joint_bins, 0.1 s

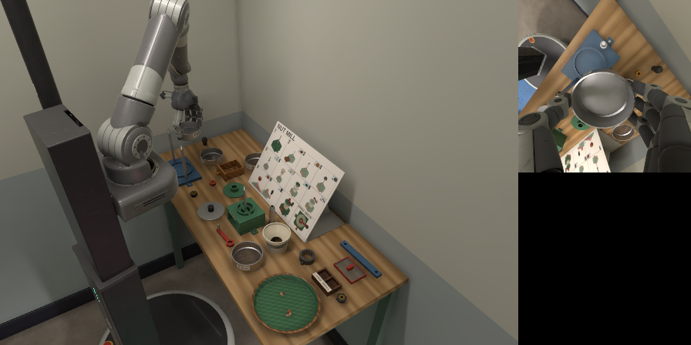R joints -19 39 30 106 -42 49 23, 454 363 1018, 1 0 -100, 87 50 1, 103, tips 0 -67 176, 30 53 178, 0 60 178, -30 53 178. Torso joints 898. Camera -253 -948 1863, 52 61 -60, 76 -65 -1

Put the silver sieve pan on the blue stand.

124 126 126 134 131 122 143 148 128 128 128 128 128 128 128 128 128 128 128 128 128
